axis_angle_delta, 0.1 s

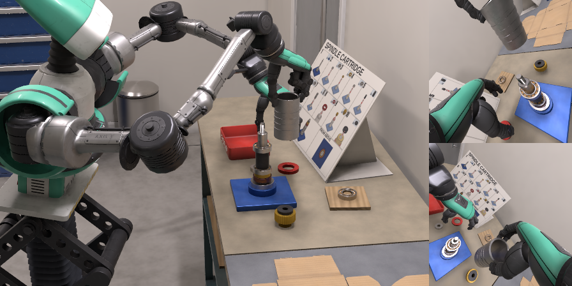R 571 5 299, 0 1 -100, 78 63 0, 51, tips 15 13 124, 24 79 126, 6 79 126, -10 43 56, -22 42 50. L 541 158 152, 1 0 -100, -89 45 -1, 74, tips 15 -2 125, 24 -91 125, 6 -91 125, -10 -40 66, -22 -39 60. Camera 600 -1528 875, -12 91 -41, 99 12 -2

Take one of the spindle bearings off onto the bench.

right position: 2.7 -3.8 -1.5; rotation: -0.05 -0.04 -1.00 3.6; gripper: 3.6; thumb: 0.1 2.1 -0.4; index: -0.1 -1.1 -0.1; middle: 0.0 -1.1 -0.3; ring: 0.0 -0.1 0.0; little: 0.1 -0.1 0.0
left position: -1.4 -3.0 3.5; rotation: 0.09 0.05 -0.99 0.6; gripper: 7.5; thumb: 0.0 0.1 0.0; index: 0.0 0.0 0.0; ring: 0.0 0.0 0.0; little: 0.1 0.0 -0.1
